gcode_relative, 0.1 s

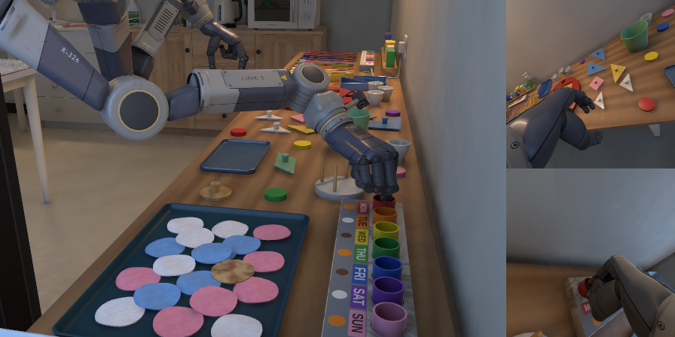R 663 -5 34, 23 -19 -96, 73 -61 30, 0, tips 21 44 80, 17 48 125, 6 44 75, -10 40 66, -22 39 60. L 261 553 142, 0 0 -100, -94 -34 0, 45, tips 16 -17 124, 24 -77 126, 6 -77 125, -10 -41 66, -21 -39 59. Base. Camera 621 -814 384, -19 92 -35, 98 21 -1

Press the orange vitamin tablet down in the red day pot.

T1 G91 G1 X0.0 Y-0.1 Z8.0
T2 G91 G1 X0.0 Y0.0 Z0.0 A0.0 B0.0 C0.0 S44.5
